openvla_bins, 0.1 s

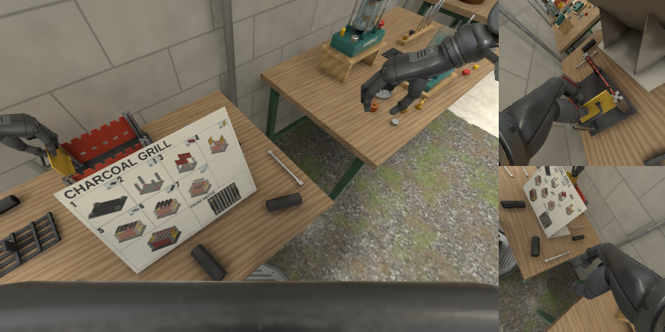R 301 -135 502, 0 53 85, -95 -27 17, 40, tips 15 19 124, 23 74 126, 7 74 125, -10 41 67, -21 39 60. L -538 -38 590, 3 52 85, -81 51 -28, 0, tips 15 -41 125, 23 -54 126, 7 -54 125, -10 -43 56, -22 -42 51. Base. Head 0 58. Camera 1458, 0 -53 -85

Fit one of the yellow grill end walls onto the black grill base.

128 128 128 128 128 128 106 128 128 128 128 128 128 128 128 128 128 128 128 128 128 128 128 134 136 128 128 128 1 128 128 128 128 128 128 128 128 128 128 128 128 128 128 128 128 128 128 128 128
